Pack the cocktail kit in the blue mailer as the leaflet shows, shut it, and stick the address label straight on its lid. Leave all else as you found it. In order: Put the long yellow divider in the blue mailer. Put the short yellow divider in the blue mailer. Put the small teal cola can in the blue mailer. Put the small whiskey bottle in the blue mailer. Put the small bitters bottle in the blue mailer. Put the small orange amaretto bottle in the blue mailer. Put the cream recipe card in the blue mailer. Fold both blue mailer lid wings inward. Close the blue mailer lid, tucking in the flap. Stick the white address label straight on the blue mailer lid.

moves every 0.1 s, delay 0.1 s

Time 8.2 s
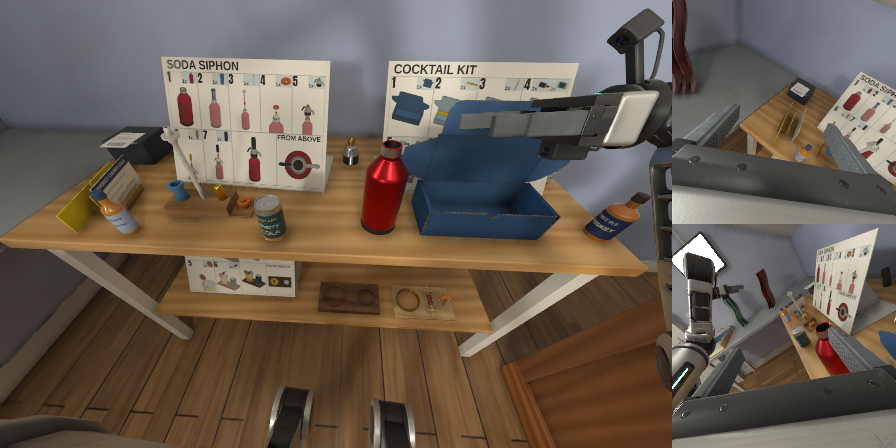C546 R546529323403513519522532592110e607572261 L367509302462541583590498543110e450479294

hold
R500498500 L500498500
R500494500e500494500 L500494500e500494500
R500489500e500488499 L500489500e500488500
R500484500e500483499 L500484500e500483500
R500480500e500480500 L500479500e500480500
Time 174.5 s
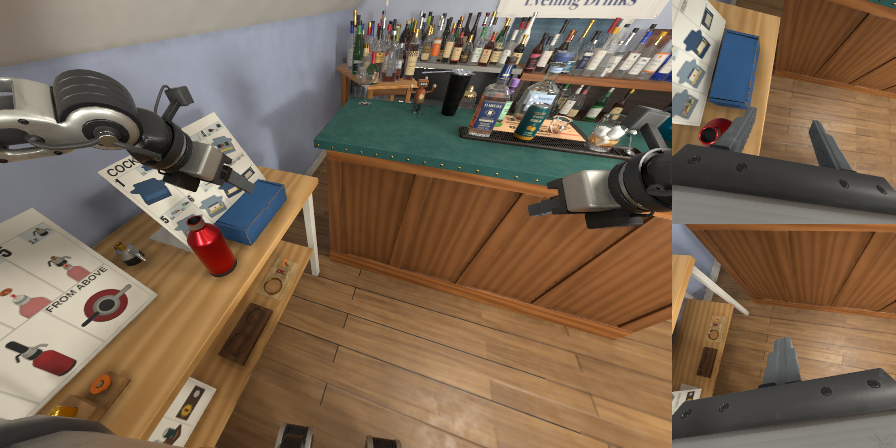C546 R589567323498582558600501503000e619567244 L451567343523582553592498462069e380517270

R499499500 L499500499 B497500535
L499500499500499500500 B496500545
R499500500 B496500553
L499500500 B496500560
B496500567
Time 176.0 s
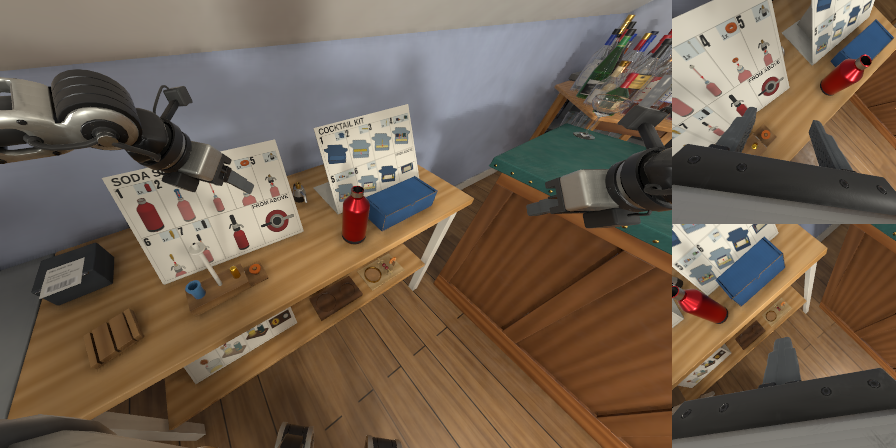C546 R589567324498582557600501503000e619567243 L451567343523582553593498463069e380517271

B498500538
R501500500 L501500500 B499500528
B499500517
R502500499 L502500501 B499500507
hold
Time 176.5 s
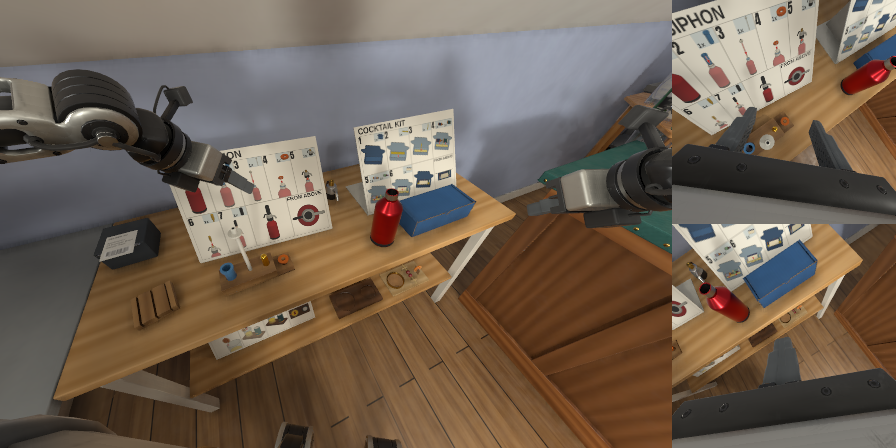C546 R589567323498582557600501503000e619567243 L451567343523582553593498463069e381517271

hold
L499500500
hold
hold
hold
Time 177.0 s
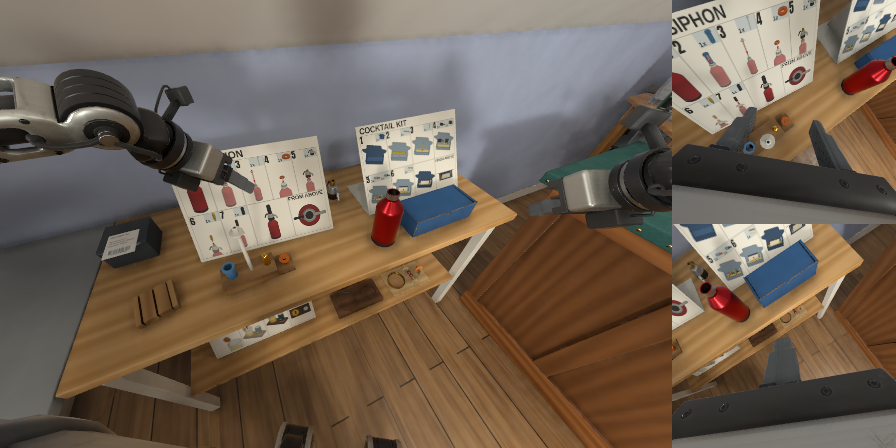C546 R590567323498582557600501503000e619567243 L451567344523582553593498463069e381517272

L492505498498496497466
L482510496496492494500
L470517493494487489500
L461522491492483485500
L457524490492481483500
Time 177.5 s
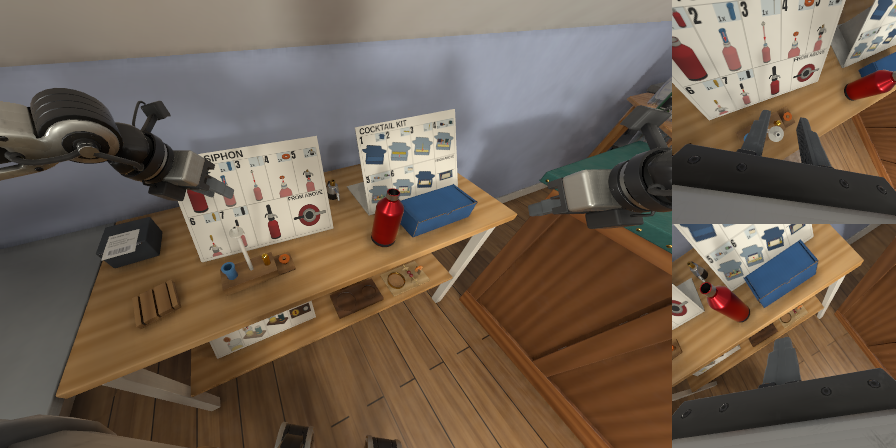C546 R590567323497582558600501503000e619567243 L436575340527582550596477486035e375525261

L457524490493480483500
L457524490494480483500
L457524491495481482500
L456524492497481482500
L456523492499480482500
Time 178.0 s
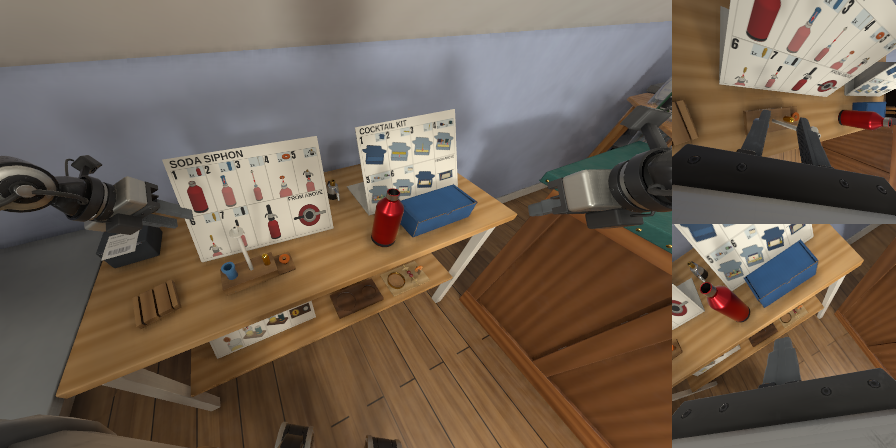C546 R590567323497582557600501503000e619567243 L415587336535577553583448520035e372537239

L456522492500480482500
L456522493501481482500e505516473
L456523493503481482500e507521477
L455522493504480482500e510527478
L454521493506480482500e513533481
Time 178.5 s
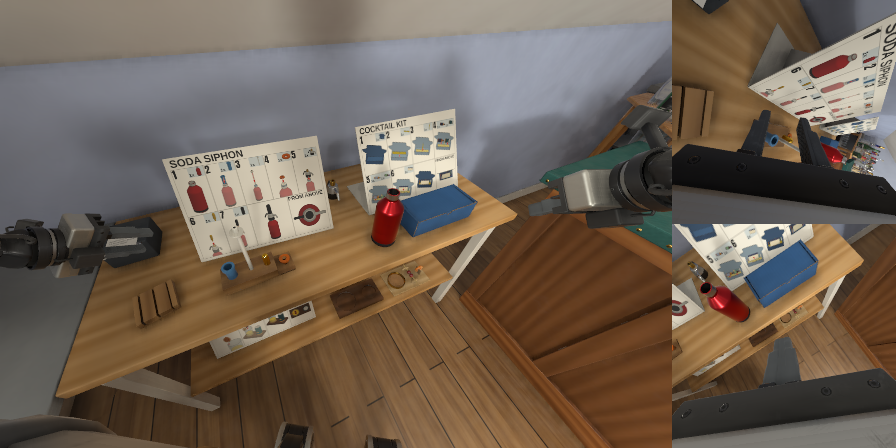C546 R590567323497582557600501503000e619567243 L390600332537562569547423543035e376548224

L454521493507480483500e516537485
L454522493508480484500e519540489
L454522493509481484500e522542495
L453521493510481485500
L455520494511481486500
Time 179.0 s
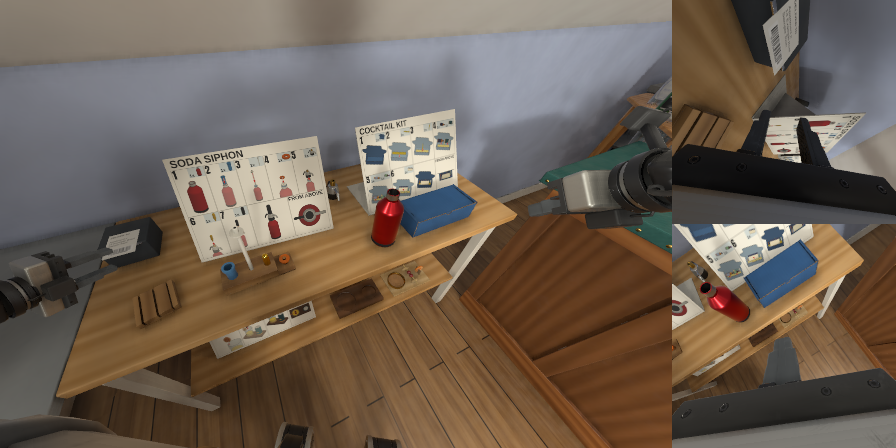C546 R590567323498582557600501503000e619567243 L364612328524539589504408539035e386570220

L465516495509485490500
L476511496506490493500
L487505498503494497500
L496501499
hold
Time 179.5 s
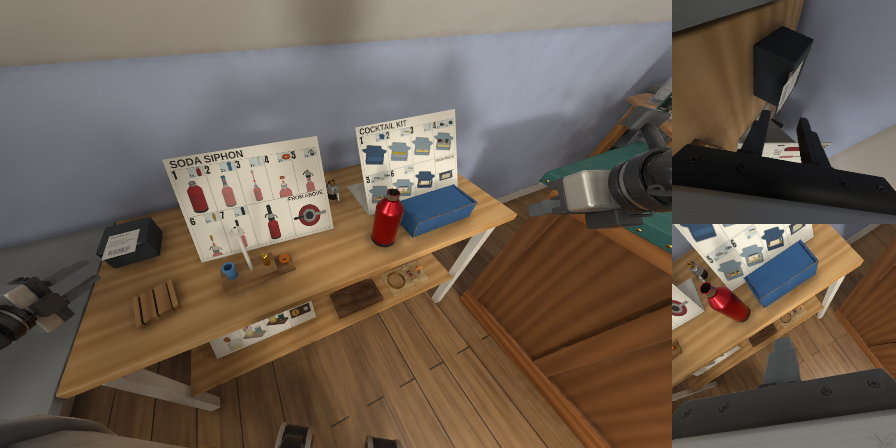C546 R590567323498582557600501503000e619567243 L353617326512527596487405528035e392578223

hold
B501500500
B509500500
B520500500
B527500500
B522500500
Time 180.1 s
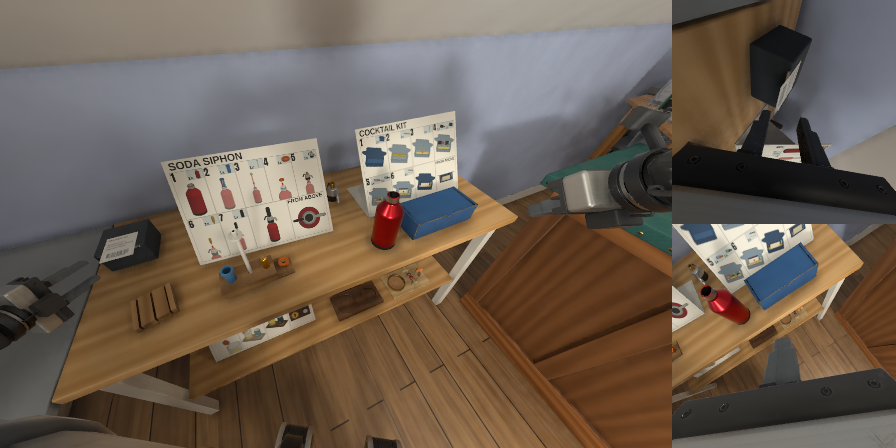C546 R590567323498582558600501503000e619567244 L353617326512527596487405528035e392578225

hold
hold
hold
hold
hold
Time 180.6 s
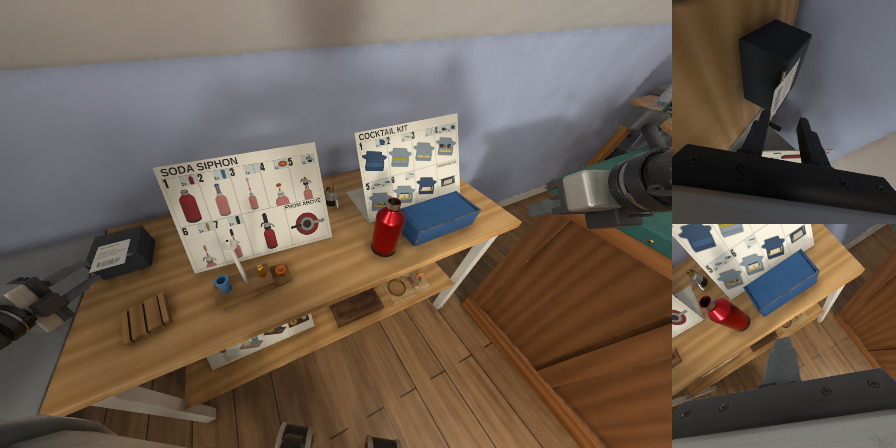C546 R590567323498582558600501503000e619567243 L353617326512527596487405528035e392578223

hold
L499504500
L498507502500501500500
L498508507
L499507511
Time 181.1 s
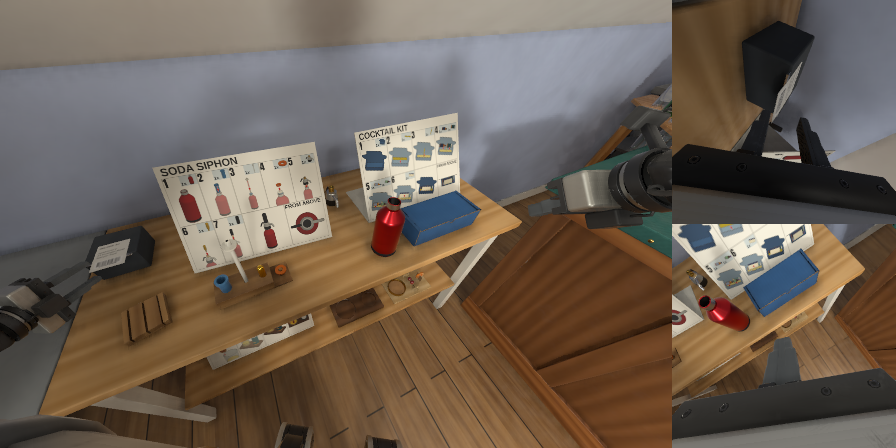C546 R590567323498582558600501503000e619567243 L352619328512527596488405528035e392579226

L501506512
L502504512500500500500
L501503510
L500502506
hold
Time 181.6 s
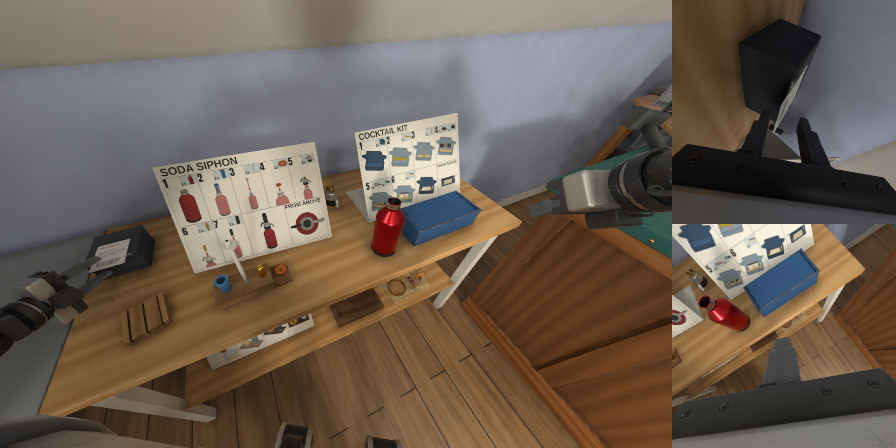C546 R590567323498582557600501503000e619567243 L352621333513527596488405528035e392580232

hold
L500500500500500500464
hold
hold
hold
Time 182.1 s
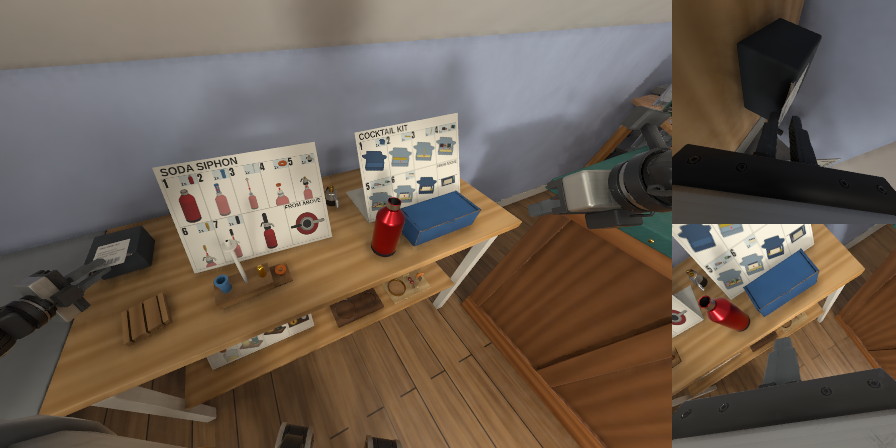C546 R590567323498582557600501503000e619567243 L353621333513527596488405528000e392581232

hold
hold
hold
L500500499
L501498499e502501498
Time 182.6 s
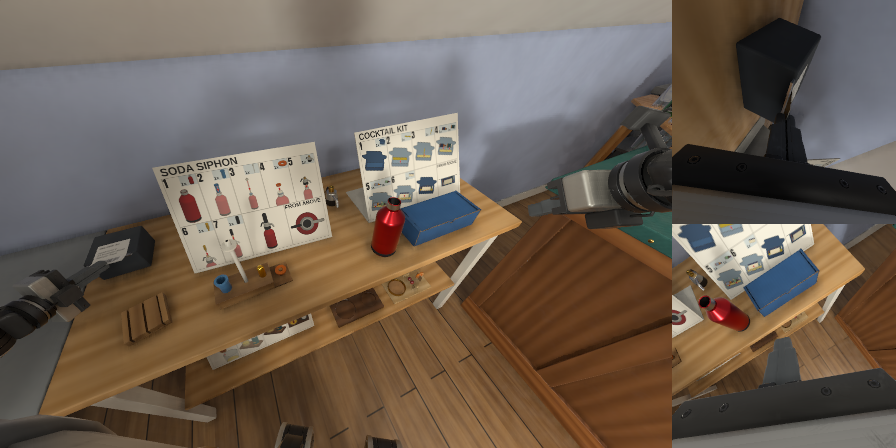C546 R590567323498582557600501503000e619567243 L353621333513527596488405528000e392581232

L501494497e501500495
L502491496
L502488495
L502485495500501500500
L503481494
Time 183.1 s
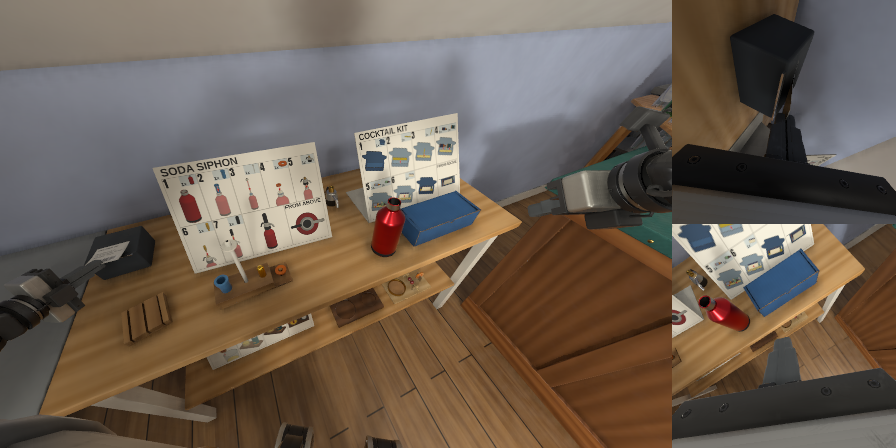C546 R590567323498582557600501503000e619567243 L353616331513527595488405529000e392579227

L504477493
L507470494
L513464496
L522461501
L530462506
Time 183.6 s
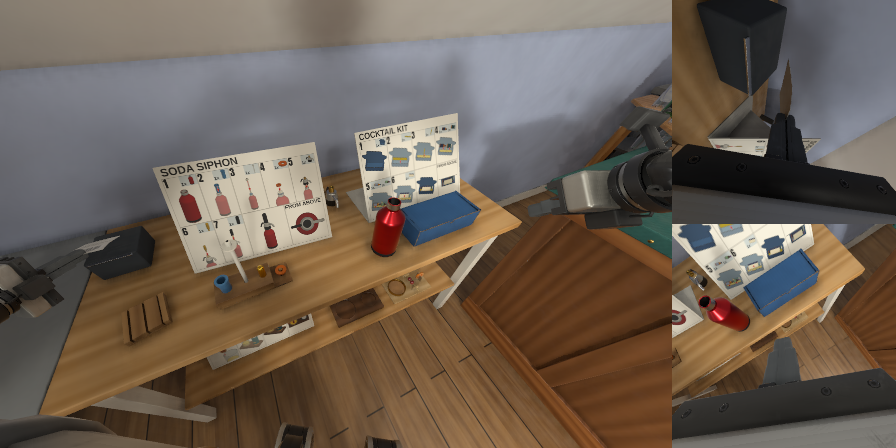C546 R590567323498582558600501503000e619567243 L362597329513527595488405529000e388569215

L534463508e491475485
L535464507e489471488
L537468508e486465494
L539473509500500500500e485461500
L542479510
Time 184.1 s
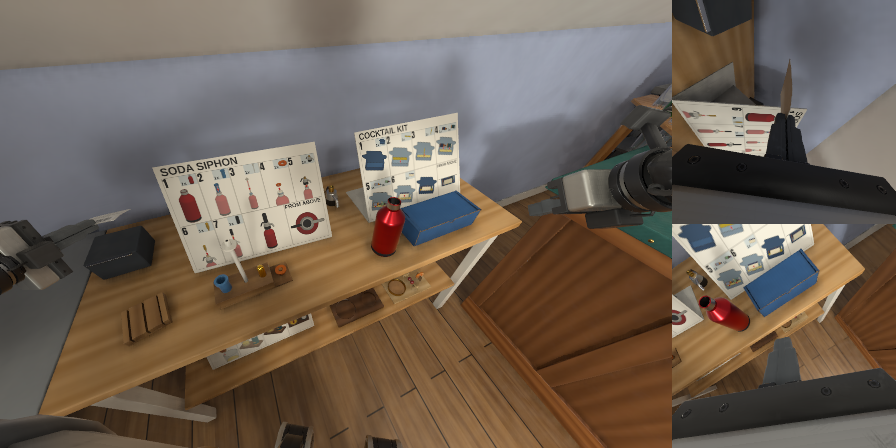C546 R590567323498582557600501503000e619567243 L380580333513527595488405529000e381551211

L545485510
L548490511
L550494511
L550498511
L549499511
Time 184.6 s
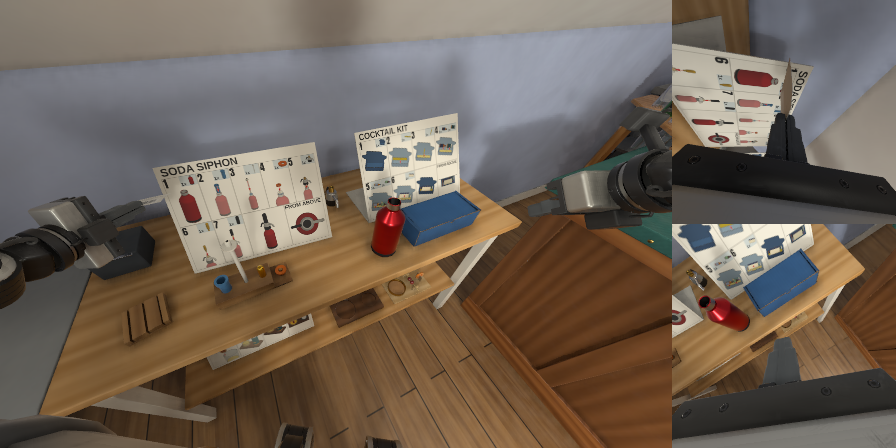C546 R590567323498582557600501503000e619567243 L409575340513527595488405529000e373529227

L549499510
L550500510
L550501511
L550501511
L549500511
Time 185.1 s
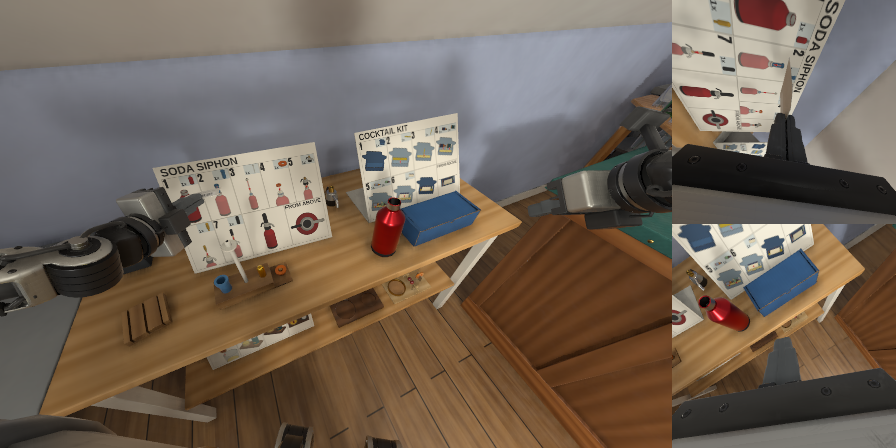C546 R590567323498582557600501503000e619567243 L434575345513527595488405529000e373533253

L549500510
L548499510e523510556
L545498510
L534498508
L521499504
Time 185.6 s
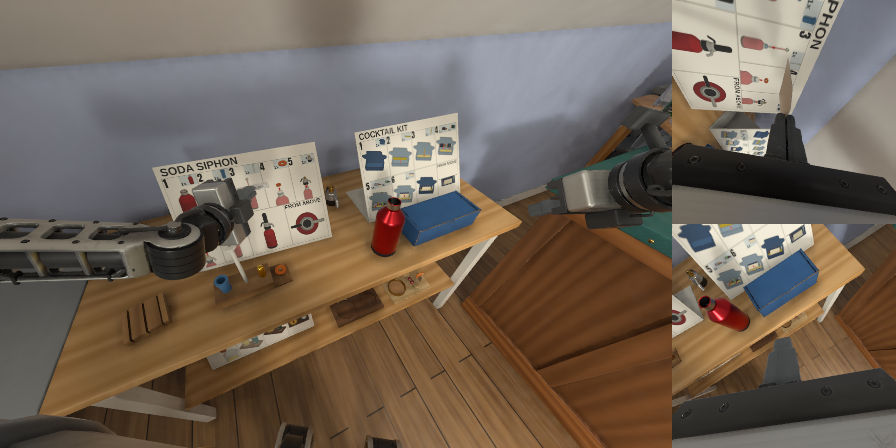C546 R590567323498582557600501503000e619567243 L459575350513527595488405529000e385538280

L510499502
hold
hold
hold
B500500497
B500500490
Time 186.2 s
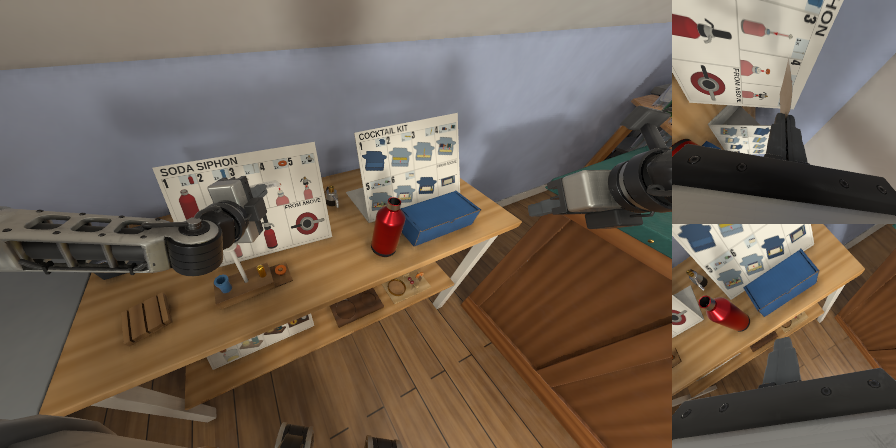C546 R590567323498582557600501503000e619567243 L462575350513527595488405529000e387539283

B500500479
L501500500 B500500468
R501500499 B500500458
L501500500 B500500449
L501500500 B500500441
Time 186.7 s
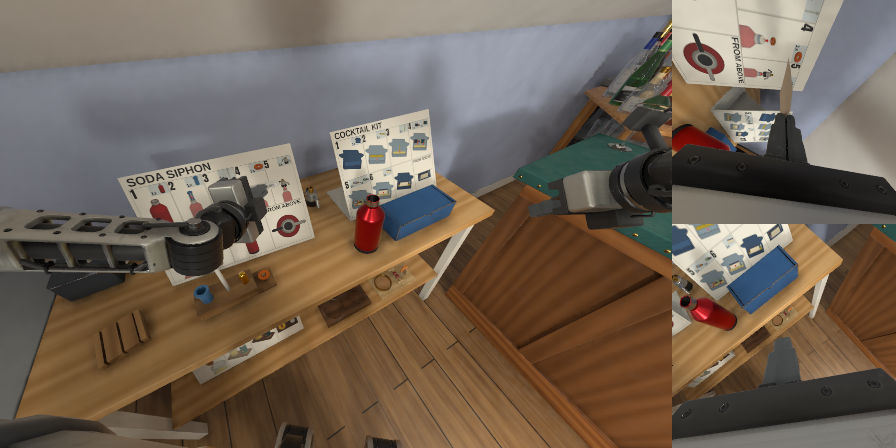C546 R590567323498582557600501503000e619567242 L462575350513527595488405529000e387539283

R501500500 B500500434
B500500429
B500500425
B500500423
L501500500 B500500423
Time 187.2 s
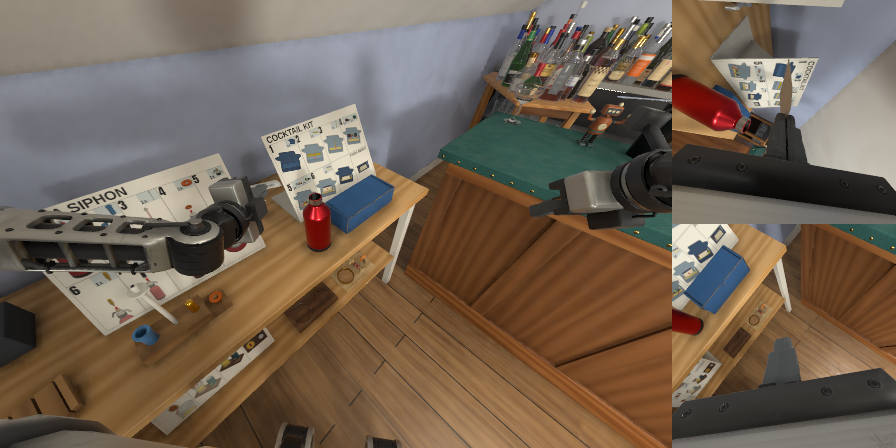C546 R590567323497582558600501503000e619567242 L462575350513527595488405529000e387539283

B500500425
L500500500 B500500427
B500500431
B500500437
B500500445
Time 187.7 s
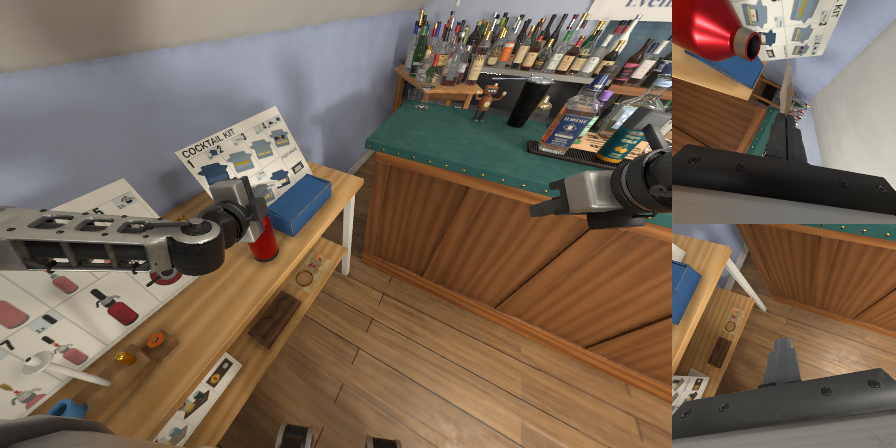C546 R590567323497582558600501504000e619567242 L462575350513527595488405529000e387539284

L499500500 B500500453
B500500462
R499500500 B500500473
L499500499 B500500484
R499500501 L498500499
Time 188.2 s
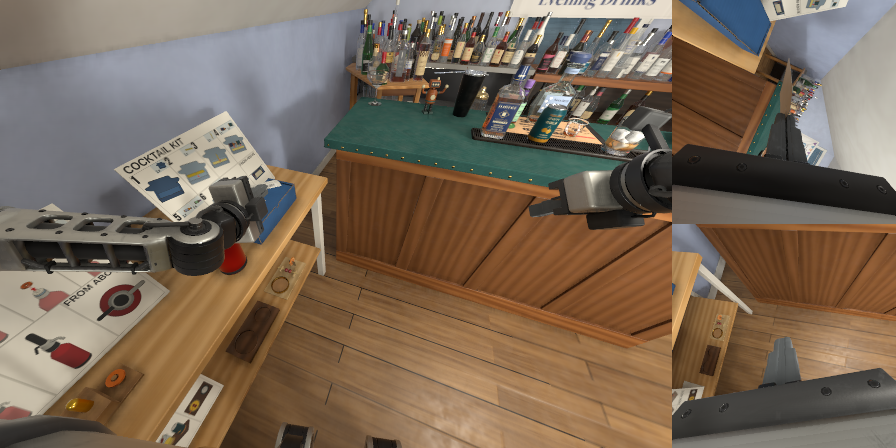C546 R590567323497582558600501503000e619567242 L462575350513527595488405529000e387539283

R499500501 B506500499
B516500500
B528500500
B538500500
B546500500
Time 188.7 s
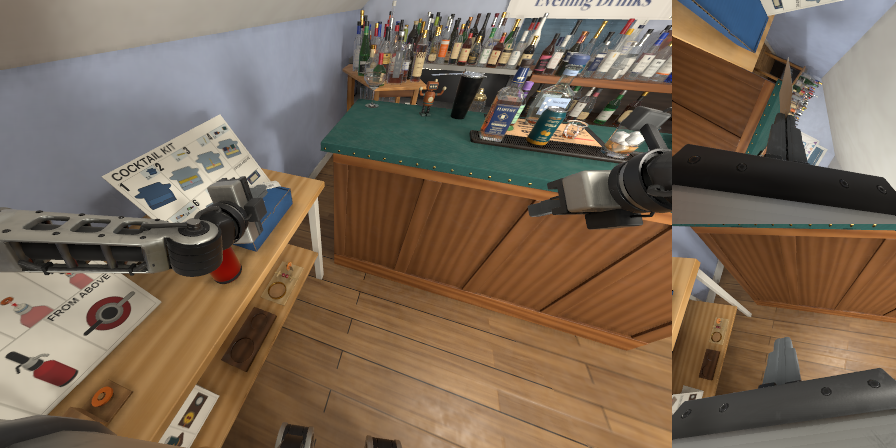C546 R590567323498582558600501503000e619567243 L461575350513527595488405529000e387539283

B553500500
B559500500
B563500500
B565500500
B565500500
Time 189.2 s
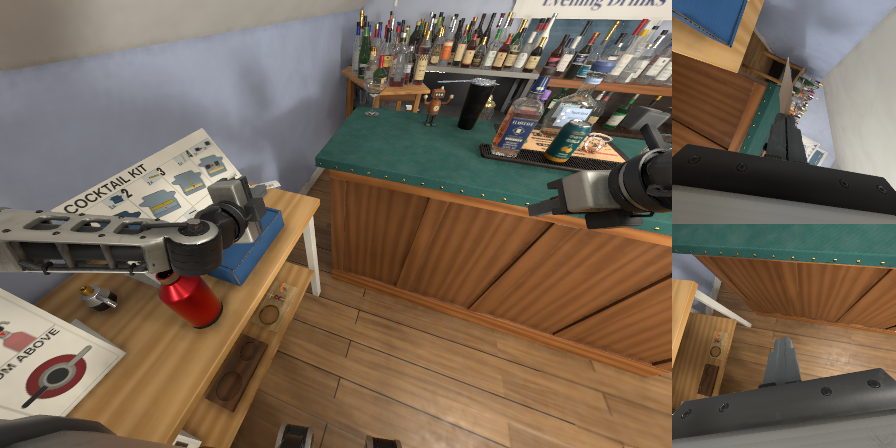C546 R590567323498582557600501503000e619567243 L461575350513527595488405529000e387539283

B563500500
B560500500
B556500500
B549500500
B541500500
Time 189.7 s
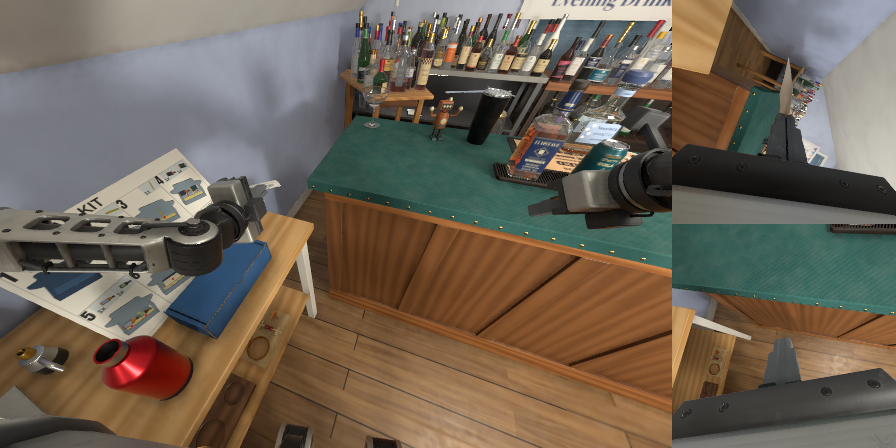C546 R590567323498582557600501503000e619567240 L461575350513527595488405529000e386539280

B532500500
B522500500
B512500500
B503500502
B499500510
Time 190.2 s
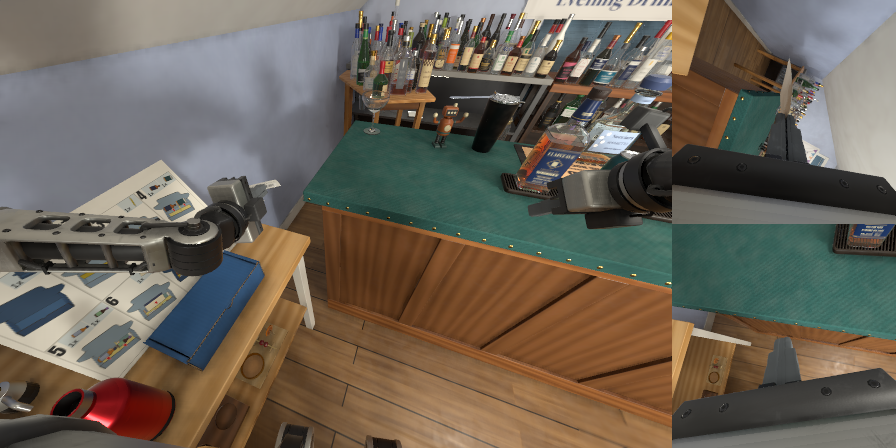C546 R590567323497582557600501503000e619567242 L461575350513527595488405529000e387539283

B499500521
R499500501 B499500532
B499500542
L499500500 B499500551
B499500559
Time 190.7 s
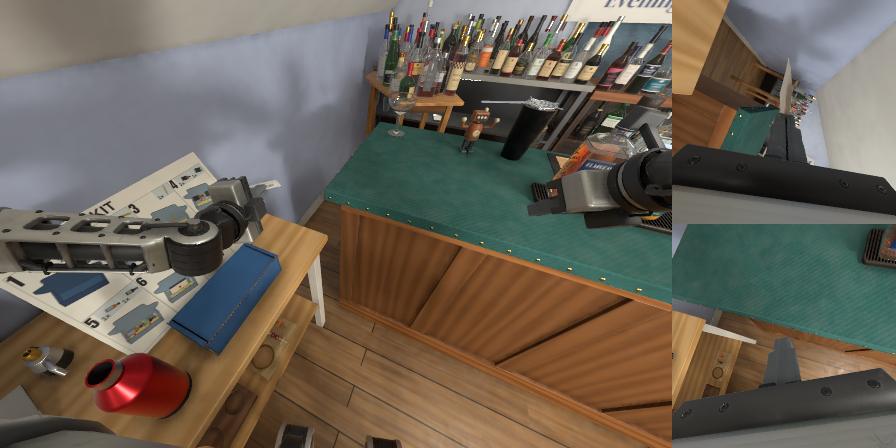C546 R589567323498582557600501503000e620567240 L461575350513527595488405529000e388539286

R499500501 L499500500 B499499566
B499499571
B498500574
B498500576
L499500500 B498500577
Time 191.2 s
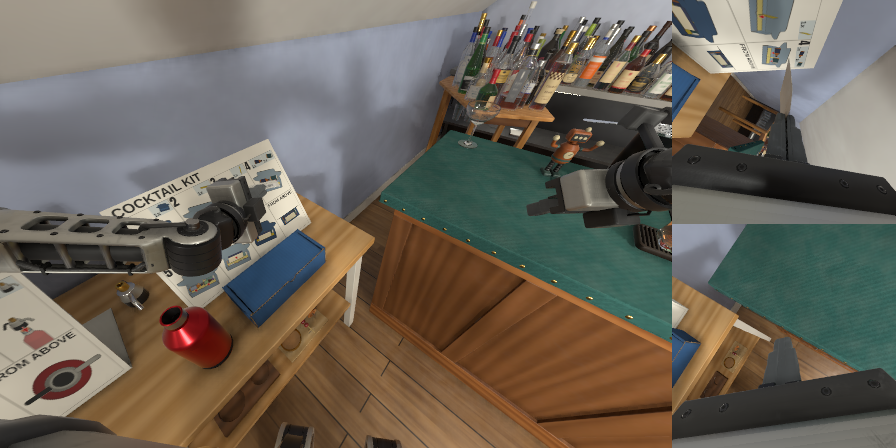C546 R589567324498582557600501503000e619567243 L461575350513527595488405529000e387539283

B498500576
B498500573
B498500569
B499500563
B499500555
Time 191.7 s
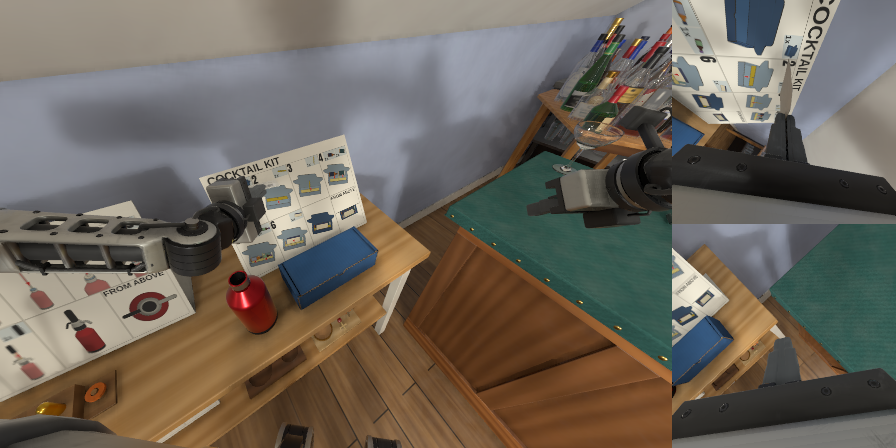C546 R589567324498582557600500503000e619567243 L461575350513527595488405529000e386539283

L501500500 B499500546
R501500499 B499500537
B499500528
B499500517
R501500499 L501500501
